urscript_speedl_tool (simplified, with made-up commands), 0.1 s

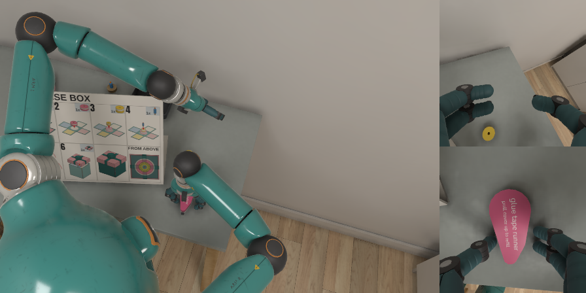R -25 1058 454, -1 100 -1, 99 1 -12, 49, tips 0 -31 146, 12 36 147, -12 35 147. L 43 869 672, 58 77 29, 67 -24 -70, 46, tips 0 32 129, 12 -31 131, -12 -31 131. Base. Camera 1077, 6 85 53, 100 -8 0

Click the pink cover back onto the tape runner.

right: speedl(in_tool([0.000, 0.000, 0.000, 0.00, 0.00, 0.00]), a=5)
right: rq_move(162)
right: set_thumb([0.000, 0.000, 0.000])
right: set_index([0.000, -0.034, 0.000])
right: set_middle([0.000, -0.029, -0.001])
left: speedl(in_tool([0.000, 0.000, 0.000, 0.00, 0.00, 0.00]), a=5)
left: rq_move(162)
left: set_thumb([0.000, 0.000, 0.000])
left: set_index([0.000, 0.000, 0.000])
left: set_middle([0.000, 0.000, 0.000])
set_base([0.000, 0.000, 0.00])
